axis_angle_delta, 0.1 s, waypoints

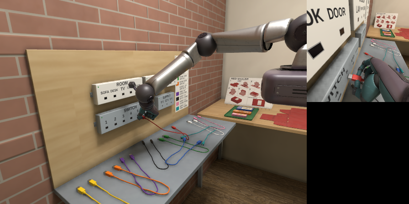R 672 80 977, 57 0 -82, -4 -100 -3, 4, tips 17 33 106, 20 58 109, 6 46 62, -10 43 56, -22 42 51. Base. Camera 79 723 1278, 61 -76 -24, -79 -62 -4

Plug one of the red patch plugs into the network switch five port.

position: 0.1 0.5 0.4; rotation: -0.31 0.68 -0.67 7.7; gripper: 0.1; thumb: 0.4 2.3 -1.5; index: 0.3 -2.3 -1.7; middle: 0.0 0.0 -0.1; ring: 0.0 0.0 0.0; little: 0.0 0.0 0.0
base: 0.1 0.0 0.0
